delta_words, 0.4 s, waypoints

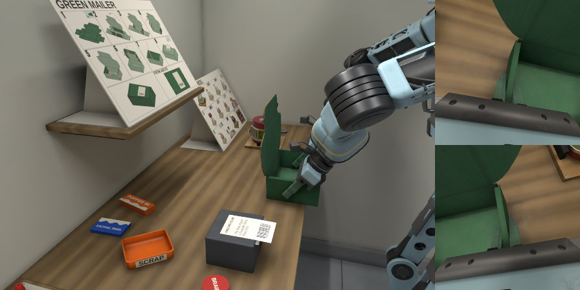R 273 508 1073, -56 80 19, 33 0 94, 9. L 199 504 860, -56 81 19, 32 0 95, 9. Base. Camera 1286, -1 38 93, 100 2 0

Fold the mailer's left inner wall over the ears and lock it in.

R right 1 down 3 away 1 tipaway 0 close 9 L left 1 down 3 tipaway 0 close 1 B500500500
